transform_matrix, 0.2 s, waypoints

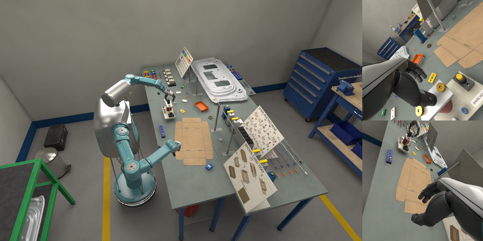R 413 -335 248, 0 0 -100, 62 78 0, 40, tips 15 19 124, 24 74 125, 7 74 125. L 514 379 185, 0 0 -100, -99 15 0, 45, tips 14 -15 125, 24 -76 125, 6 -76 125. Base. Camera 213 -1251 1466, 18 70 -69, 97 -25 0
right matrix: -0.781 0.624 -0.002 0.413 0.624 0.781 0.000 -0.335 0.002 -0.002 -1.000 0.248; gripper: 0.040; thumb: 0.015 0.019 0.124; index: 0.024 0.074 0.125; middle: 0.007 0.074 0.125
left matrix: -0.151 -0.988 0.004 0.514 -0.988 0.151 0.003 0.379 -0.004 -0.003 -1.000 0.185; gripper: 0.045; thumb: 0.014 -0.015 0.125; index: 0.024 -0.076 0.125; middle: 0.006 -0.076 0.125
base: 0.000 0.000 0.000

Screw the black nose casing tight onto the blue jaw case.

right thumb: 0.015 0.020 0.124
left matrix: -0.144 -0.990 -0.003 0.506 -0.990 0.144 0.003 0.396 -0.003 0.003 -1.000 0.185; gripper: 0.044; thumb: 0.015 -0.016 0.124
base: 0.000 -0.001 0.000
